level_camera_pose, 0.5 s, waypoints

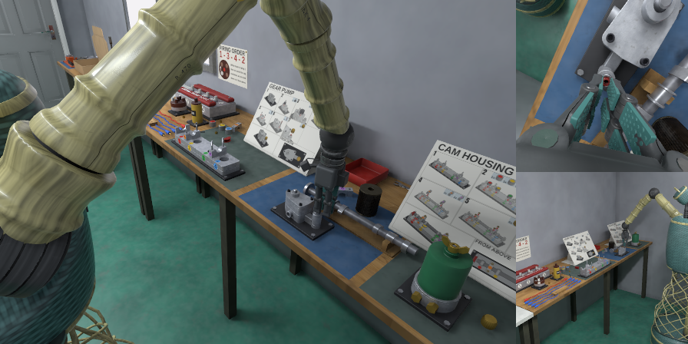R 207 552 768, -2 100 0, 58 1 81, 10. Base. Camera 641, 1 49 87, 100 -2 0
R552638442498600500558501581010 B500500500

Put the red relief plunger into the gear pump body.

R552638442499600500558501582025
